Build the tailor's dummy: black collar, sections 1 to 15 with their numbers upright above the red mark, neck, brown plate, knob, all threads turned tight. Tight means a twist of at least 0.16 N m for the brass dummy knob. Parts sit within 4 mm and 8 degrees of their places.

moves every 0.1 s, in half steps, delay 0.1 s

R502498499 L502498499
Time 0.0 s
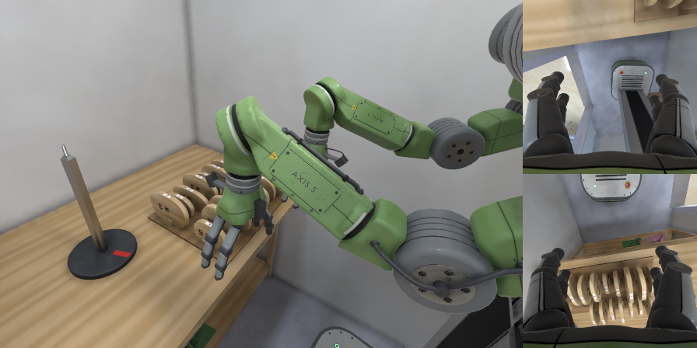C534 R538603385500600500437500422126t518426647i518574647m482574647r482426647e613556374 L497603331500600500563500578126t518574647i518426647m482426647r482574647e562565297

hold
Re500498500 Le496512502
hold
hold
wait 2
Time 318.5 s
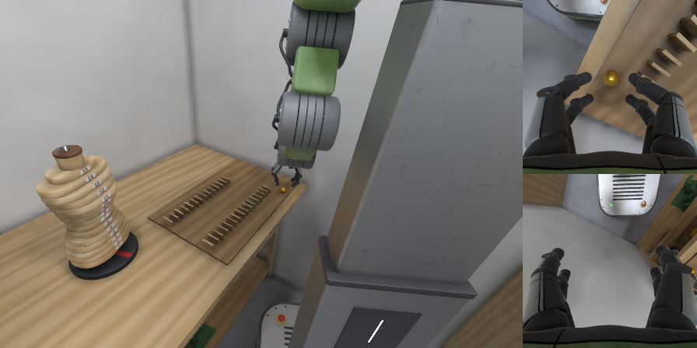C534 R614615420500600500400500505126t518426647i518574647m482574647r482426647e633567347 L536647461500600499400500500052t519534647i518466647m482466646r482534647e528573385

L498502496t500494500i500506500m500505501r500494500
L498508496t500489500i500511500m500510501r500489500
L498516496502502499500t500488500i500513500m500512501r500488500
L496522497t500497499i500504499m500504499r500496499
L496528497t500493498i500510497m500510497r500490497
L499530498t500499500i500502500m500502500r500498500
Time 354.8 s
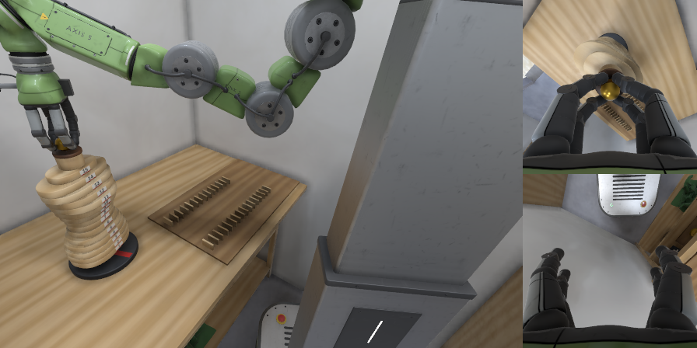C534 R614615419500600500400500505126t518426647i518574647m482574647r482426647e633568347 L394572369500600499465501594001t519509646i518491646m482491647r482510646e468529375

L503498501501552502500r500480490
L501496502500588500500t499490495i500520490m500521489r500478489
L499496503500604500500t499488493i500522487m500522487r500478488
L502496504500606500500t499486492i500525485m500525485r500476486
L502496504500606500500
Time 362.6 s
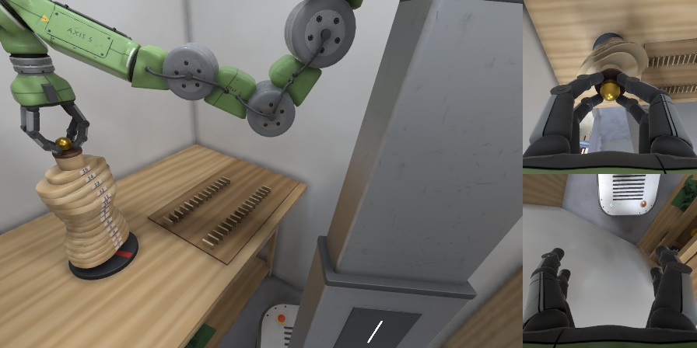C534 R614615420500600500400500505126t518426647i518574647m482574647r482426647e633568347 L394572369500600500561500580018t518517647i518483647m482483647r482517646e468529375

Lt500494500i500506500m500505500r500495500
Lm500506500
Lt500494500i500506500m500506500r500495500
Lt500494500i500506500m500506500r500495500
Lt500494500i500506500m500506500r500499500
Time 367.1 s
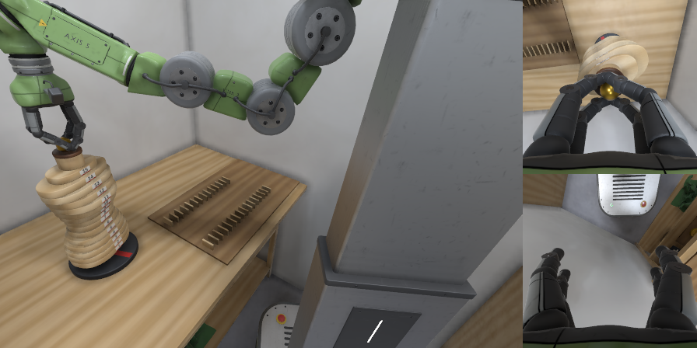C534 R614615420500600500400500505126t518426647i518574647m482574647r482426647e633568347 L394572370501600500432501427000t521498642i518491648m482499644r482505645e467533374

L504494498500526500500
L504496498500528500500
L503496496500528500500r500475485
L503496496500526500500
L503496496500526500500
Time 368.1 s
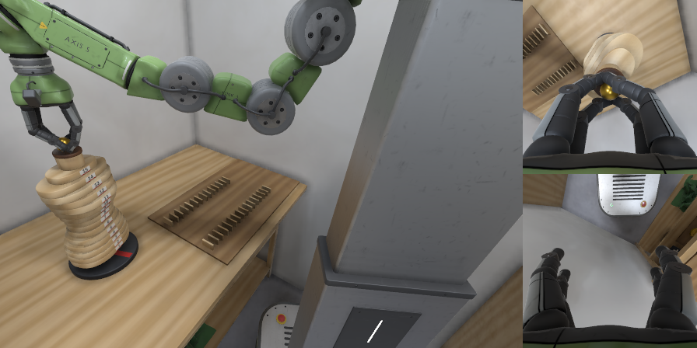C534 R614615420500600500400500505126t518426647i518574647m482574647r482426647e633568347 L394572370501600500409501458000t521496642i518490648m482501644r482507646e466536374

L503494496500510500500
L504498498500500500500
hold
hold
hold
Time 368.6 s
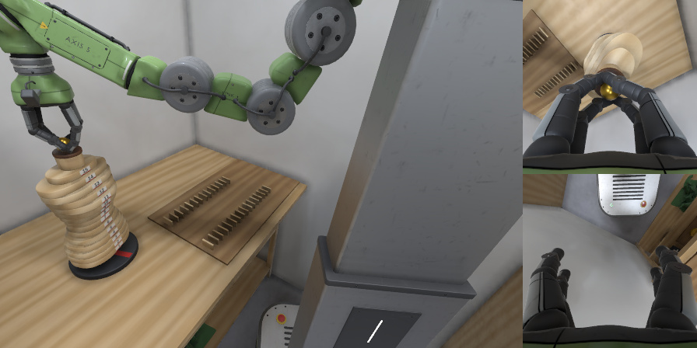C534 R614615420500600500400500505126t518426647i518574647m482574647r482426647e633568347 L394572370501600500408500460000t521496642i518490648m482501644r482508647e466536374

Lr500470482
Li500534479
L501498497500504500500
L501498497500512500500
L504498498500518500500
L501498497500518500500
L501498497502518499500e500496500
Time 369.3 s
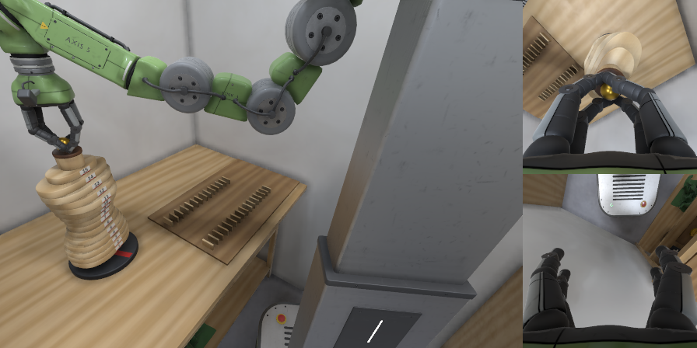C534 R614615420500600500400500505126t518426647i518574647m482574647r482426647e633568347 L394572370501600500405500469000t521496642i518490648m482501643r482510648e466536375

L501498497502520499500t497490494
Re500502500 L501498497500520500500e502494499
L501498497501520502500
L501498497500520500500
L501498497500518500500
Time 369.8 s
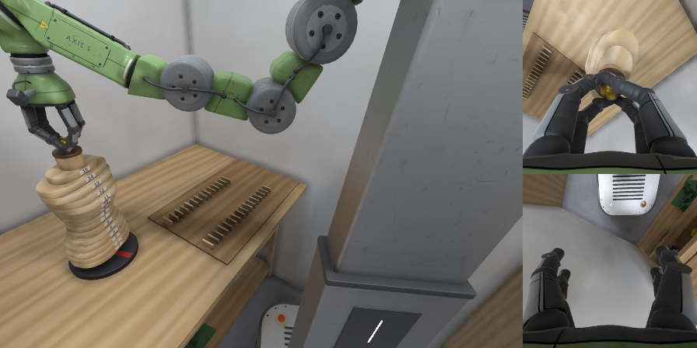C534 R614615420500600500400500505126t518426647i518574647m482574647r482426647e633568347 L394572370501600500401501488000t521495642i518489648m482501643r482510648e466535374

Re500502500 L501498497500518500500e502494499
L501500497500520500500
L501500497500520500500
L501500497500520500500
L501500497500516500500
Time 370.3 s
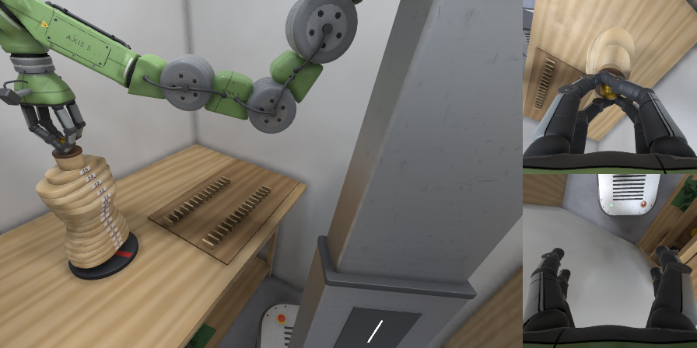C534 R614615420500600500400500505126t518426647i518574647m482574647r482426647e633568347 L394572370500600499400500505000t521495641i518489648m482502643r482510648e466535375

hold
hold
L501498497500500500500
hold
hold
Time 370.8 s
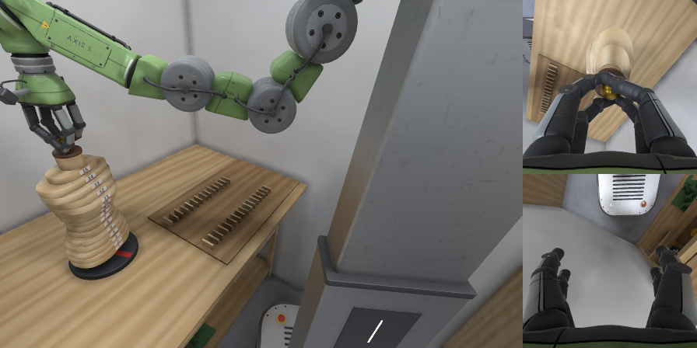C534 R614615420500600500400500505126t518426647i518574647m482574647r482426647e633568347 L394572370500600499400500507000t521495641i518489649m482502643r482510648e466535375

hold
L501500497503488501500t498491495
L501500497503478501500t498498498i500527485m500511492r500477486
L501500497502484499500t499514503i500506494m500492500r500496495
Lt499521504i500490498m500477503r500512499
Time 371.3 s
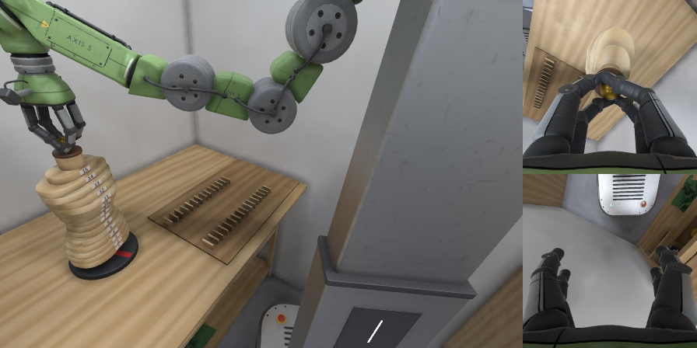C534 R614615420500600500400500505126t518426647i518574647m482574647r482426647e633568347 L394572370500600500400500497000t521497641i518489648m482500642r482510647e467535375

L501498497500498500500t499527505i500487499m500475504r500514500
Lt498530507m500472505
L502494499t497521504m500482503
L503484501t498505501m500496501r500502500
L504472503t499498500m500502500
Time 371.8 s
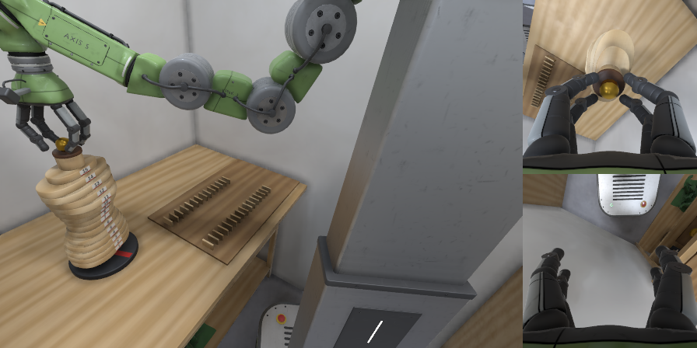C534 R614615419500600500400500505126t518426647i518574647m482574647r482426647e633568347 L394571369500600500400500496036t519528647i518476647m482472647r482524647e466533374

L507464508t500495500m500504500
L507460521i500501500m500503500r500499500
L511464537
L515478556
L516490571
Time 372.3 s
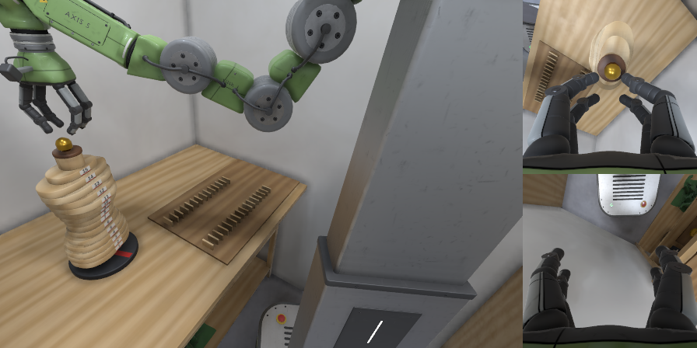C534 R614615419500600500400500505126t518426647i518574647m482574647r482426647e633568347 L396562377500600500400500496030t519523647i518477647m482476647r482523647e468526378

L519496581
L521496584
L519500576
L516498562
L513498543
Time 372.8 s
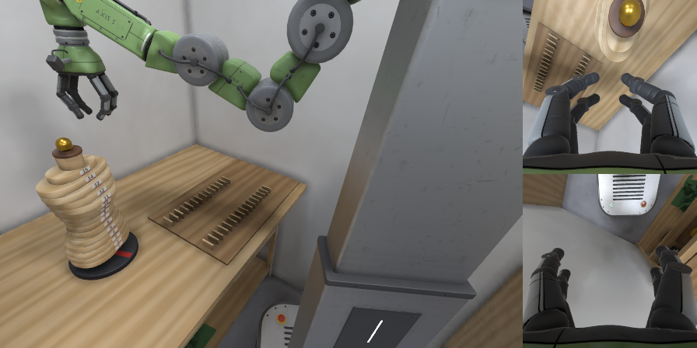C534 R614615420500600500400500505126t518426647i518574647m482574647r482426647e633568347 L400562398500600499400500496030t519523647i518477647m482477647r482523647e472525387

L508498527
L505498513
hold
hold
hold
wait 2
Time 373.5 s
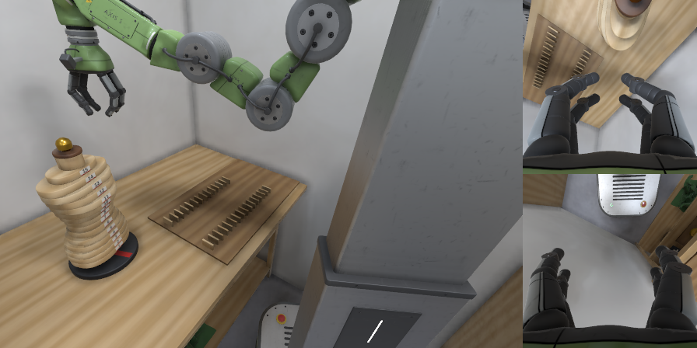C534 R614615420500600500400500505126t518426647i518574647m482574647r482426647e633568347 L401562402500600500400500496030t519523647i518477647m482477647r482523647e472524389

L503498496
hold
hold
hold
hold
hold
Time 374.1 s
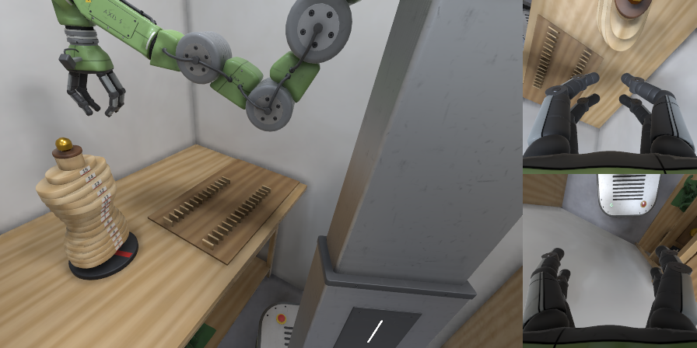C534 R614615420500600500400500505126t518426647i518574647m482574647r482426647e633568347 L401562401500600500400500496030t519523647i518477647m482477647r482523647e472524388

hold
hold
hold
hold
hold
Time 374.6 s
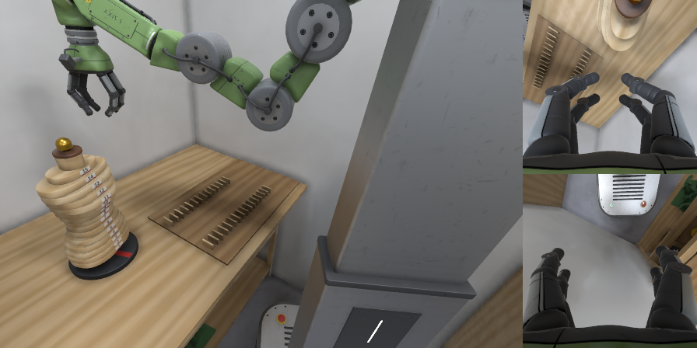C534 R614615420500600500400500505126t518426647i518574647m482574647r482426647e633568347 L401562401500600500400500496030t519523647i518477647m482477647r482523647e472524388

done
